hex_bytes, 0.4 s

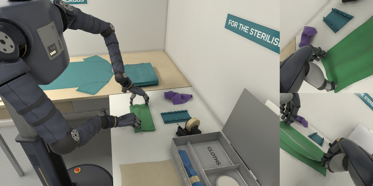R -23 729 759, 54 82 17, 78 -57 25, 0, tips 14 39 125, 21 50 125, 4 49 126, -12 47 122, -27 48 109. L -15 734 964, 0 100 0, -100 0 -8, 80, tips 15 0 124, 21 -94 126, 4 -95 126, -13 -95 122, -28 -96 107. Base. Camera 1611, -1 56 83, 100 1 0

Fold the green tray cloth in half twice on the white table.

7FD8227ED800800800FFF80080080080080080080080080080080080080080080080780B7B583780A7FF5B680075780180188A80280089C8008008938007FF869826800800800
